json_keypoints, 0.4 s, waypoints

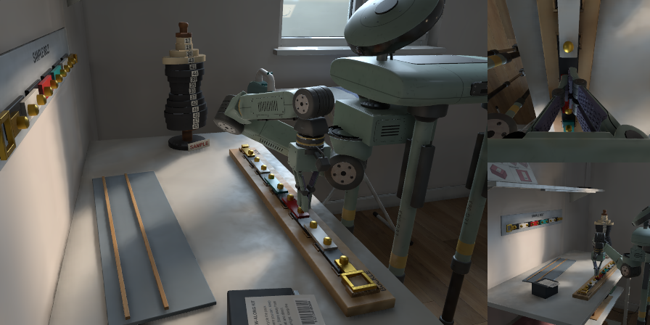R 423 159 74, 0 1 -100, 100 0 0, 0. Base. Camera 809 947 514, -26 -89 -37, -96 27 2
{"arm": {"points": [422.9, 158.6, 194.2, 413.0, 159.5, 74.2, 433.0, 159.4, 74.2]}, "base": [0.0, 0.0, 0.000]}

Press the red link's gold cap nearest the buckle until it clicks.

{"arm": {"points": [423.6, 139.6, 181.2, 412.9, 139.3, 61.2, 433.3, 139.3, 61.1]}, "base": [-0.1, 0.0, 0.000]}
